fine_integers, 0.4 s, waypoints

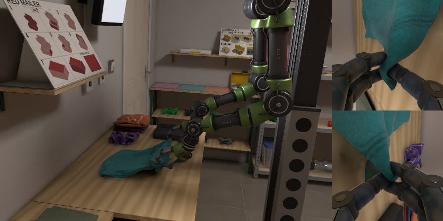R 474 -145 91, 84 0 -54, 54 0 84, 0, tips 0 -3 145, 12 7 148, -12 0 145. L 473 184 91, 84 0 -54, -54 0 -84, 0, tips 0 5 145, 12 -9 146, -12 -8 147. Base. Camera 262 1415 678, 15 -95 -27, -99 -17 4
47353,-14526,9129,16220,16142,8837,0,0,-343,14527,1152,694,14817,-1151,-9,14458,47326,18448,9109,-16186,16128,-8794,0,0,468,14546,1151,-918,14564,-1152,-791,14677,0,0,0

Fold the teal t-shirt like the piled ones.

42025,-14534,7440,16462,16458,8511,0,0,1886,13233,1151,-1490,13702,-1152,-1214,13828,41980,18428,7479,-16433,16518,-8506,0,0,-1800,13207,1151,591,13885,-1152,1139,13742,3,10,1
